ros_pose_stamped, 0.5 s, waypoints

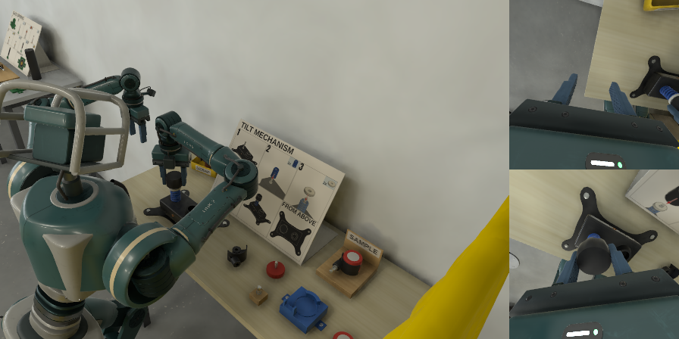R 377 81 126, 1 0 -100, 59 -81 1, 51. L 433 329 168, -1 0 -100, -10 -100 0, 60. Base. Camera -284 -748 926, 64 50 -58, 64 -77 5
right_pose: {position: {x: 0.3773, y: 0.0806, z: 0.1259}, orientation: {x: 0.951, y: 0.309, z: 0.004, w: 0.003}}
right_gripper: {position: 0.0509}
left_pose: {position: {x: 0.4327, y: 0.3293, z: 0.1675}, orientation: {x: 0.999, y: -0.049, z: -0.003, w: 0.000}}
left_gripper: {position: 0.0598}
base: {forward: 0.0000, left: 0.0000, turn_left: 0.000}

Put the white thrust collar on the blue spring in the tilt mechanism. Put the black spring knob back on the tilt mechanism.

right_pose: {position: {x: 0.3759, y: 0.0804, z: 0.1238}, orientation: {x: 0.968, y: -0.249, z: 0.000, w: -0.001}}
right_gripper: {position: 0.0410}
left_pose: {position: {x: 0.4326, y: 0.3292, z: 0.1680}, orientation: {x: 0.999, y: -0.049, z: -0.003, w: 0.000}}
base: {forward: -0.0001, left: -0.0001, turn_left: 0.000}
